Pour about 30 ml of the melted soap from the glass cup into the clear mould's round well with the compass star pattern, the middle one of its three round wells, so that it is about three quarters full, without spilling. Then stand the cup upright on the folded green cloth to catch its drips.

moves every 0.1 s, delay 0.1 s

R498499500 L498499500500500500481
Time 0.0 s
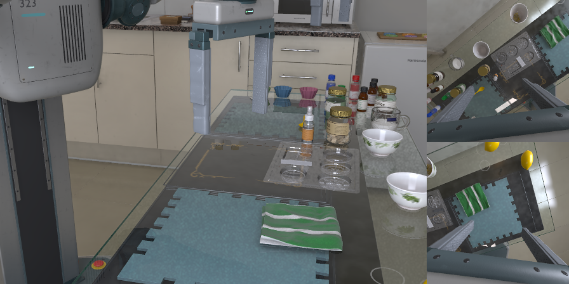C520 R506554422500600500434500425128e426498395 L570529540500600500434500425128e522459611

L500502504499500499500
L504506510498501498500
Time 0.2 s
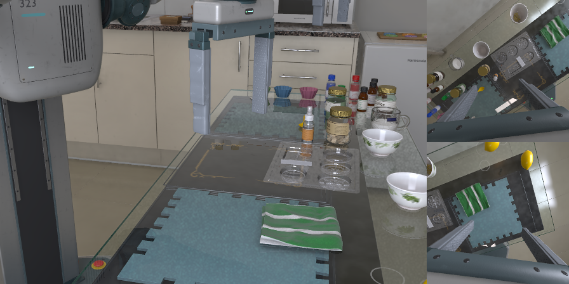C520 R506554421500600500434500425128e426498395 L570530541500600500434500425109e522459611

R499499500 L509513518496501496500
L514519527494502494500
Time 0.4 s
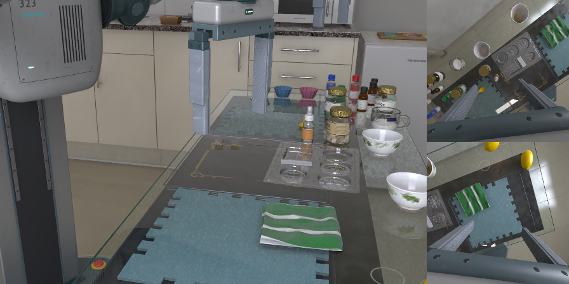C520 R506554421500600500434500425128e426498395 L571532543502600498433500426109e521462615

L519526533492503492500
L524529538489504489500
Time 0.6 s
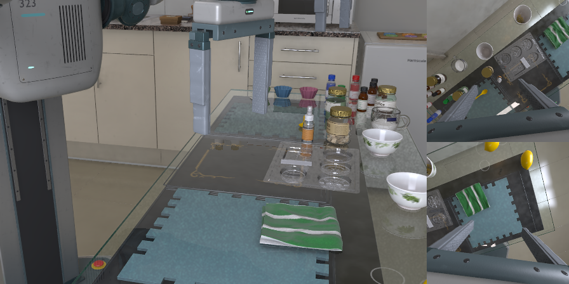C520 R506554422500600500434500425128e426498395 L575536549506600493432499427109e521468623

L525530537488505487500
L524529534488505487500
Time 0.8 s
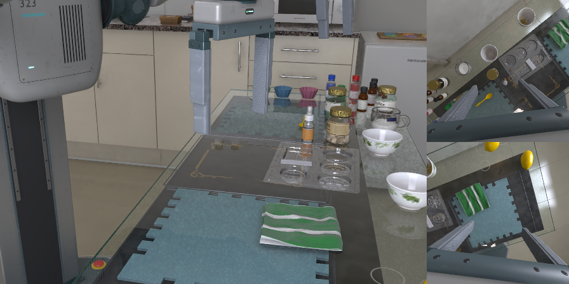C520 R506554422500600500434500425128e426498395 L579540554511599488431498428109e520473628

L523527530489505488500
L521524525490504489500
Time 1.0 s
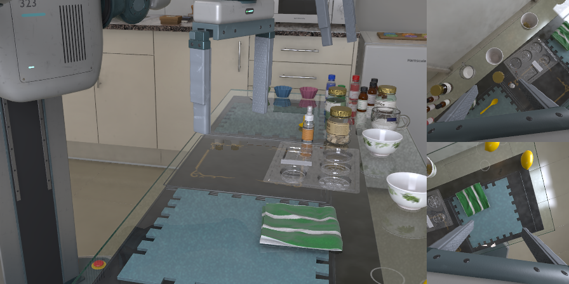C520 R506553422500600500434500425128e426498395 L584546561519596478428498431109e518495642

Re501501501 L519521520491504490500e501607512
L518520518492503491500e500599501
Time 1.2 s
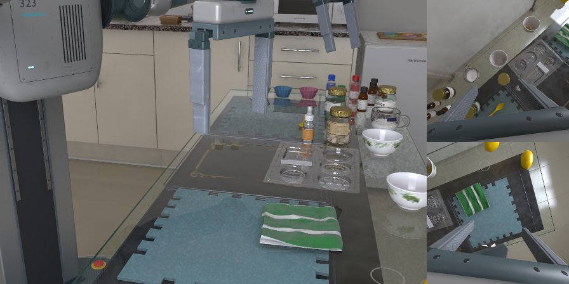C520 R506554422500600500434500425128e426498395 L588550564524593471426498433109e518515645

L521523523492503491500e494586497
L525527529491503490500e487579496
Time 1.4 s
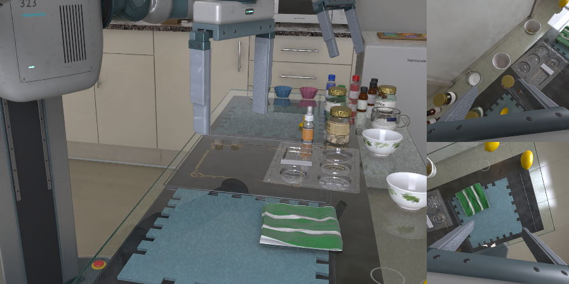C520 R506554421500600500434500425128e426498395 L592554567528589465424499435109e518531644

L530533533491503490500
L534537533493502492500
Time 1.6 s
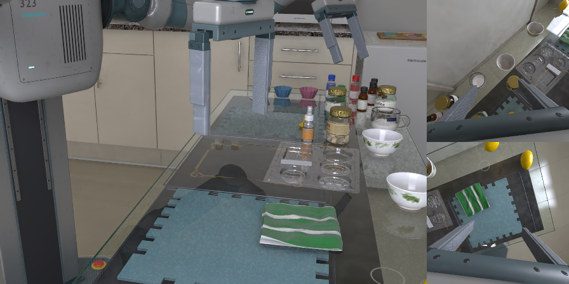C520 R506554421500600500434500425128e426498395 L597560572532585459423499437109e515544643

L536540529496501495500
L538541524498500497500
